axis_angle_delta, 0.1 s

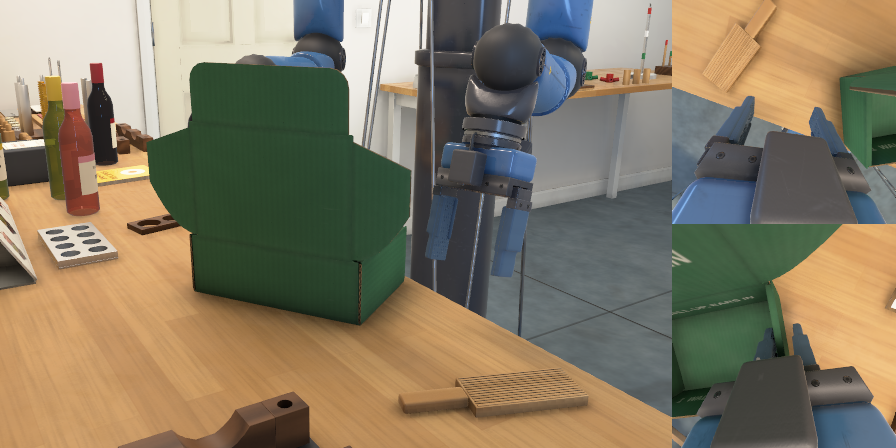R 479 -152 66, 47 1 -88, 3 -100 0, 26. L 512 215 100, 30 -5 -95, -34 -94 -6, 80. Base. Camera 1227 413 371, -85 -43 -30, -46 89 0

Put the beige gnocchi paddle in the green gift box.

right position: 0.0 0.0 -0.1
left position: 2.2 2.1 -0.7; rotation: 0.24 0.47 -0.85 8.2; gripper: 8.3
base: 0.0 0.0 0.0
